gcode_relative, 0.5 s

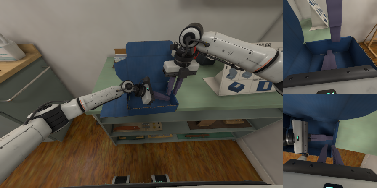R 485 -170 102, 0 0 -100, 8 -100 0, 20. L 512 -167 19, 8 -88 -47, -100 -9 -1, 0. Base. Head -2 47. Camera 149 -2 453, 68 -2 -73, -3 -100 0

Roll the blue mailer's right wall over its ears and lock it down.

T1 G91 G1 X0.7 Y0.3 Z1.7
T2 G91 G1 X0.2 Y4.7 Z9.1 A0.1 B0.1 C-1.0 S0.2
